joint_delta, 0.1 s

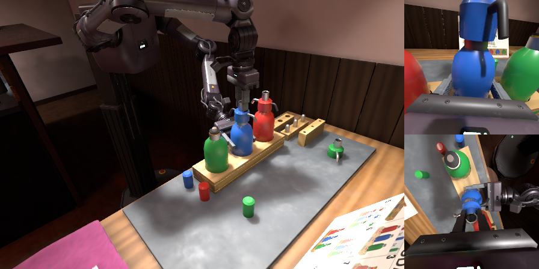R joints 112 25 -121 69 -76 26 88, 599 -211 248, 0 0 -100, -70 72 0, 24. L joints 60 0 -115 59 28 -20 -101, 603 -215 103, 71 -68 -21, -69 -72 0, 78. Torso joints 783. Base. Camera 744 -907 585, -34 78 -53, 93 35 -8

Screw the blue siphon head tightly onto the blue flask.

R499500501502499494753488 L500501501501499499501484 B500500500
